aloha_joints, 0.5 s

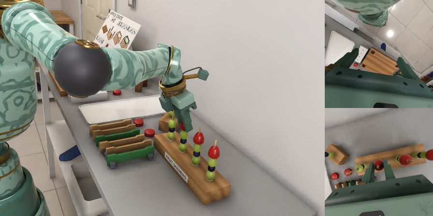R joints 106 105 -112 121 87 -76 -117, 355 -523 132, 36 -14 -92, -34 -94 1, 26. L joints 124 41 -92 143 146 -100 131, 255 138 282, 0 0 -100, 0 100 0, 110. Torso joints 365. Base. Camera -282 -969 548, 69 58 -43, 67 -74 8
[2.158, 0.720, -1.610, 2.504, 2.556, -1.745, 2.287, 1.00, 1.852, 1.840, -1.959, 2.120, 1.516, -1.318, -2.046, 0.24, 0.365, 0.000, 0.000, 0.000]

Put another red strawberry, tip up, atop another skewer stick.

[2.158, 0.720, -1.610, 2.504, 2.557, -1.745, 2.287, 1.00, 1.848, 1.841, -1.962, 2.123, 1.508, -1.311, -2.043, 0.37, 0.365, 0.000, 0.000, 0.000]
